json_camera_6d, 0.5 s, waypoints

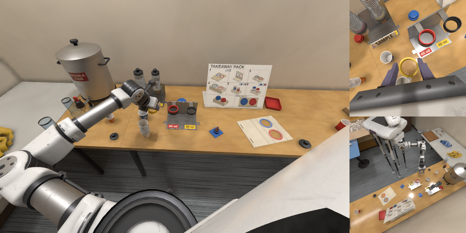R -118 -49 718, 17 20 96, 95 24 -22, 51. Base. Camera 706, 0 -67 -74
{"arm": {"position": [-0.118, -0.049, 0.718], "rotation": [0.271, -0.950, 0.153, 0.948, 0.236, -0.215], "gripper": 0.051}, "base": [0.000, 0.000, 0.000]}

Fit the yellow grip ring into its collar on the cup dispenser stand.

{"arm": {"position": [0.065, -0.062, 0.756], "rotation": [0.206, -0.970, 0.132, 0.970, 0.184, -0.160], "gripper": 0.046}, "base": [0.000, 0.000, 0.000]}
